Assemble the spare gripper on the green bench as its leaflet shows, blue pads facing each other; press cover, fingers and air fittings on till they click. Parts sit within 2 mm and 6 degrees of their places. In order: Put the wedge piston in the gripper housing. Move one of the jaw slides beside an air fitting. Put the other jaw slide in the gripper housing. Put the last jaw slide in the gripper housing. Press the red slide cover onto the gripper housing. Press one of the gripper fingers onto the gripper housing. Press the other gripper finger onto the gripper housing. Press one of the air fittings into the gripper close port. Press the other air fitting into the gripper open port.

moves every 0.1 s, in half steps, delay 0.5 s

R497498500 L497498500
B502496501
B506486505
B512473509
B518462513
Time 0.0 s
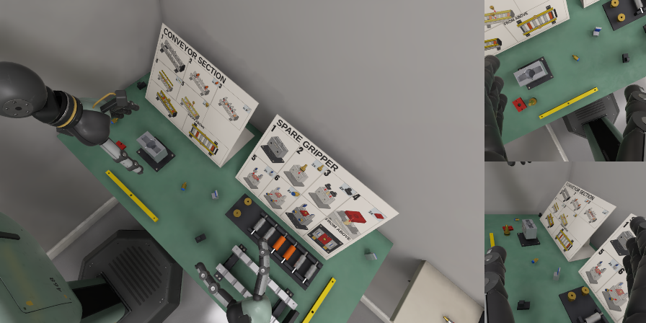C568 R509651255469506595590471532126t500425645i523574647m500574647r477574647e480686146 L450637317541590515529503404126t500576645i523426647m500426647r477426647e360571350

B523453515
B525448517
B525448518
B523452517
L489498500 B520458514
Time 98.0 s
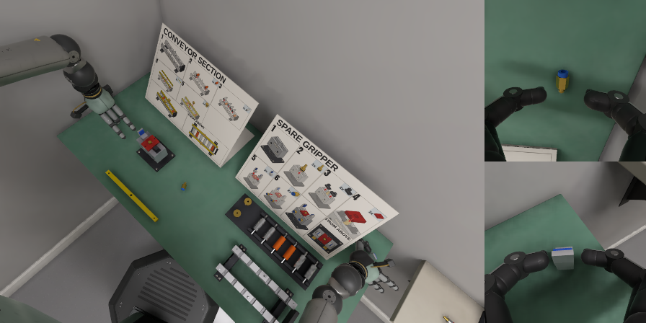C568 R631717257575560527533500406029t500475629i523601630m500522630r477601630e526659178 L400715378500600500424500565036t500528629i523398629m500474631r477398630e368607321

Rt500504499m500495500
Rt500504500m500495500
Rt500500499i500501499m500498498r500501499
Rt500502498i500499501m500494496r500499501
R499498499t500505497i500495504m500490494r500495504
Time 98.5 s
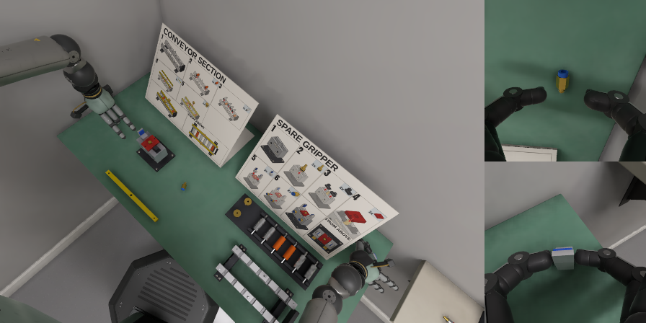C568 R631718257575560527533500406019t500479629i523601630m500516630r477601630e526659178 L400715378500600500424500565036t500528629i523398629m500474631r477398630e368607321

R499494499i500493506m500491495r500493506
R499486499t500507498i500493506m500490496r500493506
R494476497t500507497i500494505r500494505e504496490
R486458495i500494504r500494504e500496477
R474438492500496500500m500490495e492494465
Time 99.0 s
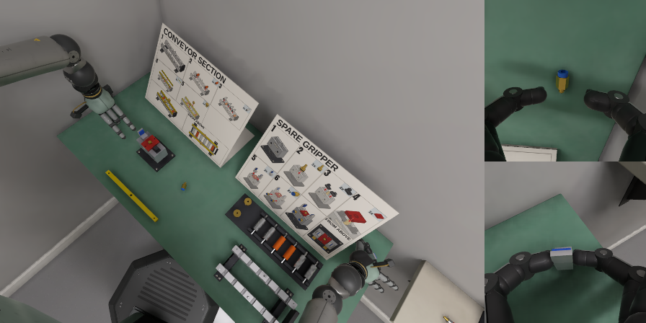C568 R631718257575560527533500406016t500480629i523600631m500513630r477600631e526659178 L400715378500600500424500565036t500528629i523398629m500474631r477398630e368607321

R455424489496476501500e488486435
R436418485487454502500i500496502r500496502e490474412
R425422483484440499500i500495503r500495503e494462405
R419432486486432495500e506452408
R415446490487430490500i500495503r500495503e513446415
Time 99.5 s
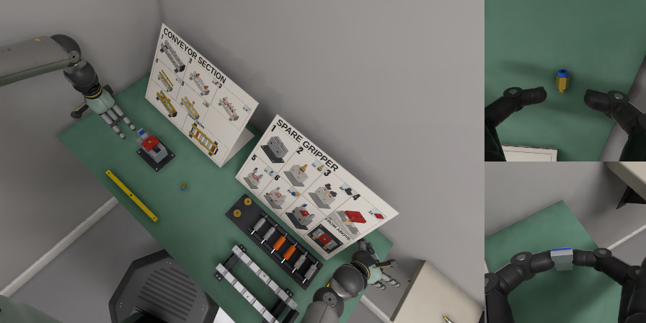C568 R629711256575560527534500406014t500481628i523590639m500513630r477590639e526658175 L400715378500600500424500565036t500528629i523398629m500474631r477398630e368607321

R411452492491428486500e514440419
R407456493497430483500e509438425
R404458493501430479500
R398460496505430474500
R395462499508434472500
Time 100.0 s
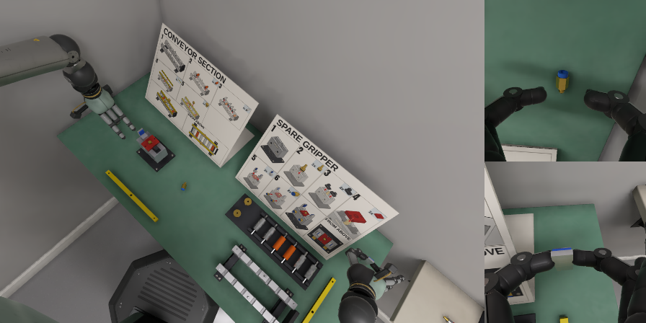C568 R607689253555563555578486438014t500481628i523584643m500513630r477584643e524647148 L400715377501600500424500565036t500528629i523398629m500474631r477398630e368607321

R393462502512436467500
R390464505518438464500
R384466508522444466500
R383468512523448467500e487480482
R384472516524454470500e494486489
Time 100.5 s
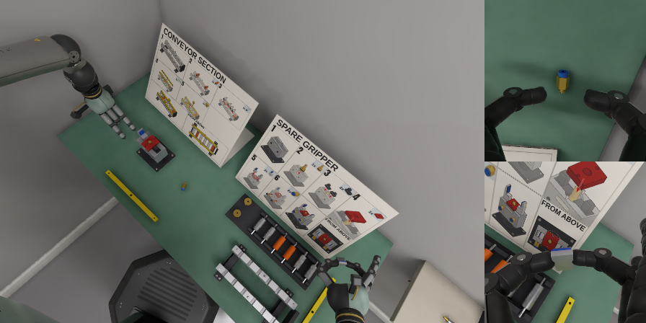C568 R580678253523554581594465496014t500481628i523582644m500513630r477582644e523632130 L400715377500600500424500565036t500528629i523398629m500474631r477398630e369607321

R382474519524460473500
R383478523522466477500
R384480527519468480500
R386482534518472484500
R386484540515476490500
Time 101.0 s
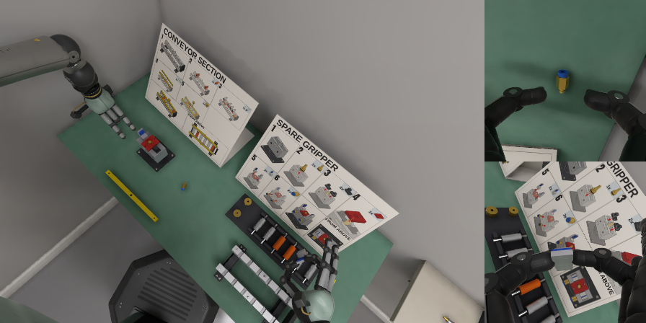C568 R551669256495537593573437528014t500481628i523582644m500513630r477582644e518626124 L400715378500600500424500565036t500528629i523398629m500474631r477398630e369607321

R389486543511480494500
R390490547507484498500
R392492554500486503500
R396496561493488507500
R399500567486488512500
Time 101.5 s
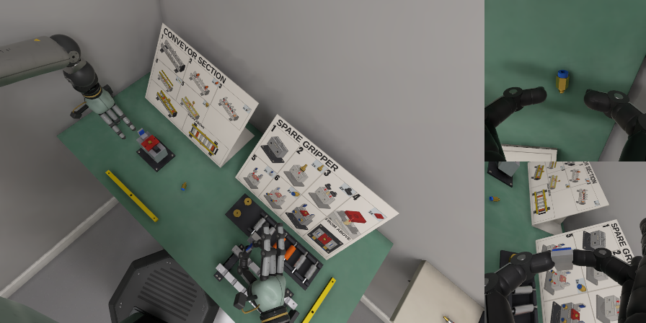C568 R515663266471521593548419533014t500481628i523582644m500513630r477582644e515631127 L400715378500600500424500565036t500528629i523398629m500474631r477398630e369607321

R405504572480490514500
R411506578473492519500
R415510582468494522500
R421516588461496523500e483558647
R427520593455498523500e483546662
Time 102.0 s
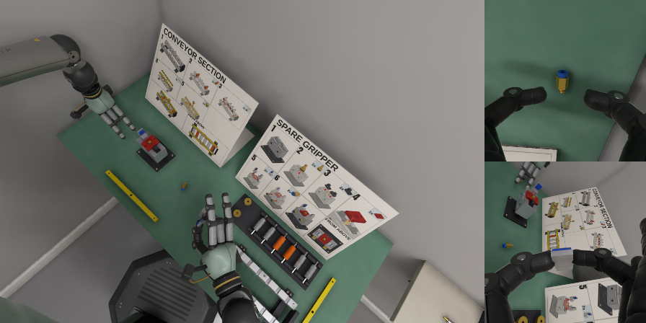C568 R485662282459521588546421541014t500481628i523582644m500513630r477582644e511647142 L400715378501600500424500565036t500528629i523398629m500474631r477398630e369607321

R435524599451500525500e484528674
R444532601447502526500
R454542603442506525500
R461548598444508521500
R472554581461506515500
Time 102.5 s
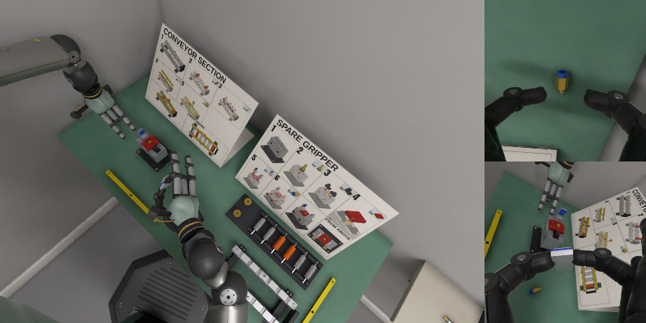C568 R463665304449536578556445562014t500481628i523582644m500513630r477582644e507661170 L400715378501600500424500565036t500528629i523398629m500474631r477398630e369607321

R484556560480504506500t500505498m500489494
R493548533493502502500
R502532510
R504516499
hold
